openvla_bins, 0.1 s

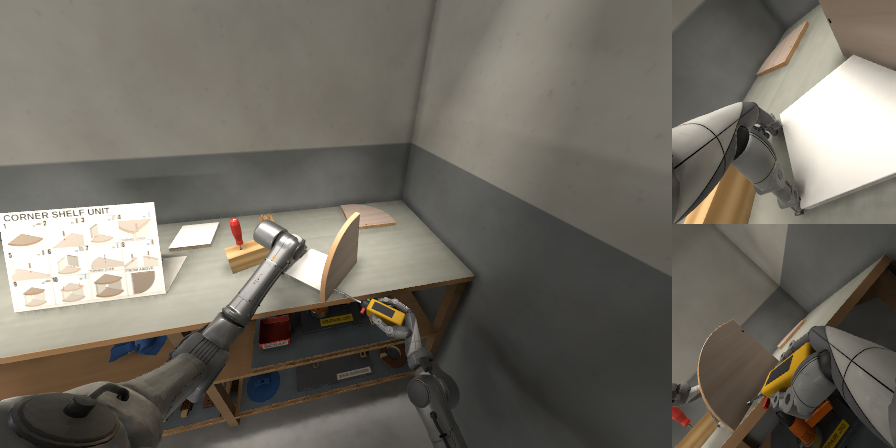R 129 258 696, -83 -29 47, 55 -57 61, 35, tips 14 23 133, 25 74 135, 7 74 135, -12 71 131. L -154 139 871, -12 77 62, -42 53 -74, 104, tips 9 10 133, 24 -112 135, 6 -113 135, -11 -113 131. Base. Head 20 33. Camera 610, 0 -84 -55

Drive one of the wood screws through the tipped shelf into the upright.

128 128 128 128 128 128 51 128 128 128 128 128 128 128 128 128 128 128 128 128 128 128 128 128 128 255 128 128 128 129 128 128 128 128 128 128 128 128 128 128 128 128 128
